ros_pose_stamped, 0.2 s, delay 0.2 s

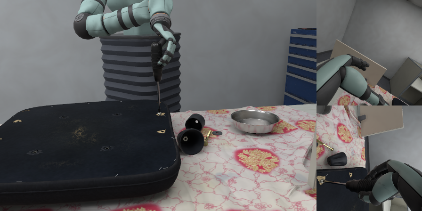R 466 -454 236, -13 -50 -86, 96 -28 1, 26, tips 12 20 104, 17 58 105, 2 59 105. L 575 74 577, -13 -95 -30, -99 12 2, 81, tips 13 10 103, 18 -89 104, 3 -89 105. Camera 983 -1083 354, -61 73 -29, 77 63 -4
right_pose: {position: {x: 0.4659, y: -0.4539, z: 0.2359}, orientation: {x: 0.771, y: 0.579, z: -0.209, w: 0.164}}
right_gripper: {position: 0.0259}
right_thumb: {thumb_x: 0.0117, thumb_y: 0.0202, thumb_z: 0.1040}
right_index: {index_x: 0.0175, index_y: 0.0582, index_z: 0.1050}
right_middle: {middle_x: 0.0022, middle_y: 0.0592, middle_z: 0.1053}
left_pose: {position: {x: 0.5746, y: 0.0736, z: 0.5770}, orientation: {x: 0.538, y: -0.599, z: 0.386, w: 0.451}}
left_gripper: {position: 0.0806}
left_thumb: {thumb_x: 0.0127, thumb_y: 0.0103, thumb_z: 0.1033}
left_index: {index_x: 0.0178, index_y: -0.0890, index_z: 0.1043}
left_middle: {middle_x: 0.0034, middle_y: -0.0895, middle_z: 0.1053}

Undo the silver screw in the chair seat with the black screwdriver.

right_pose: {position: {x: 0.4610, y: -0.4529, z: 0.2334}, orientation: {x: 0.465, y: 0.847, z: -0.123, w: 0.227}}
right_gripper: {position: 0.0115}
right_thumb: {thumb_x: 0.0140, thumb_y: 0.0441, thumb_z: 0.0961}
right_index: {index_x: 0.0169, index_y: 0.0426, index_z: 0.1000}
right_middle: {middle_x: 0.0042, middle_y: 0.0501, middle_z: 0.1013}
left_pose: {position: {x: 0.5750, y: 0.0729, z: 0.5767}, orientation: {x: 0.539, y: -0.599, z: 0.385, w: 0.451}}
